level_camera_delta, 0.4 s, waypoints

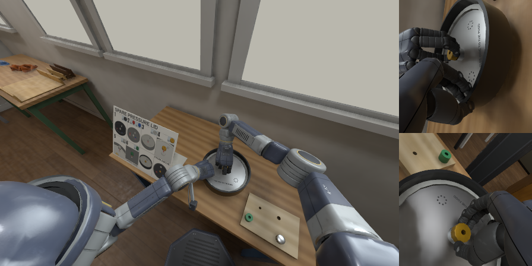R 130 609 318, 0 100 0, -12 0 -99, 25, tips 14 28 124, 23 68 125, 6 67 124, -10 40 63, -21 39 57. L 18 614 285, -12 91 40, -96 0 -29, 0, tips 15 -40 124, 24 -54 124, 5 -53 126, -10 -43 56, -22 -42 51. Base. Camera 1557, 0 74 67, 100 0 0

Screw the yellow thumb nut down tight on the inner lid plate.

R501500499501591500485t503518495i499491498m500491497r500500496l500501497 L500500500500500500500t502482492i499506498m500510495r500501500l501501500 B500500500
